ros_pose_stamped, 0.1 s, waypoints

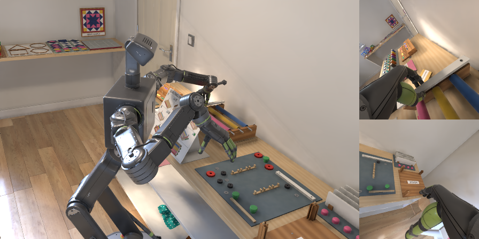R 401 -268 1172, 0 0 -100, 100 -8 0, 96, tips 15 -12 123, 21 106 124, 4 106 125, -13 107 122, -28 104 102. L 316 756 926, 4 6 -100, 54 -84 -3, 16, tips 15 -33 124, 24 -64 125, 6 -63 125, -10 -43 56, -22 -42 51. Base. Camera 366 -1408 1857, -9 89 -44, 99 12 6
right_pose: {position: {x: 0.4012, y: -0.2681, z: 1.1717}, orientation: {x: 0.735, y: 0.678, z: -0.001, w: 0.002}}
right_gripper: {position: 0.0960}
right_thumb: {thumb_x: 0.0150, thumb_y: -0.0121, thumb_z: 0.1231}
right_index: {index_x: 0.0211, index_y: 0.1057, index_z: 0.1242}
right_middle: {middle_x: 0.0040, middle_y: 0.1063, middle_z: 0.1253}
right_ring: {ring_x: -0.0125, ring_y: 0.1067, ring_z: 0.1216}
right_little: {little_x: -0.0281, little_y: 0.1044, little_z: 0.1022}
left_pose: {position: {x: 0.3164, y: 0.7557, z: 0.9261}, orientation: {x: -0.959, y: -0.281, z: -0.030, w: 0.024}}
left_gripper: {position: 0.0157}
left_thumb: {thumb_x: 0.0155, thumb_y: -0.0329, thumb_z: 0.1244}
left_index: {index_x: 0.0237, index_y: -0.0640, index_z: 0.1254}
left_middle: {middle_x: 0.0062, middle_y: -0.0632, middle_z: 0.1250}
left_ring: {ring_x: -0.0098, ring_y: -0.0431, ring_z: 0.0557}
left_little: {little_x: -0.0218, little_y: -0.0423, little_z: 0.0505}
base: {forward: 0.0000, left: 0.0000, turn_left: 0.000}

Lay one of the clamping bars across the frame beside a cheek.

right_pose: {position: {x: 0.4013, y: -0.2686, z: 1.1713}, orientation: {x: 0.735, y: 0.678, z: -0.001, w: 0.002}}
right_thumb: {thumb_x: 0.0149, thumb_y: -0.0120, thumb_z: 0.1231}
left_pose: {position: {x: 0.3164, y: 0.7555, z: 0.9214}, orientation: {x: -0.958, y: -0.285, z: -0.031, w: 0.023}}
left_gripper: {position: 0.0014}
left_thumb: {thumb_x: 0.0163, thumb_y: -0.0419, thumb_z: 0.1219}
left_index: {index_x: 0.0225, index_y: -0.0580, index_z: 0.1242}
left_middle: {middle_x: 0.0060, middle_y: -0.0592, middle_z: 0.1237}
left_ring: {ring_x: -0.0099, ring_y: -0.0433, ring_z: 0.0555}
left_little: {little_x: -0.0214, little_y: -0.0423, little_z: 0.0505}
base: {forward: -0.0001, left: 0.0000, turn_left: -0.001}
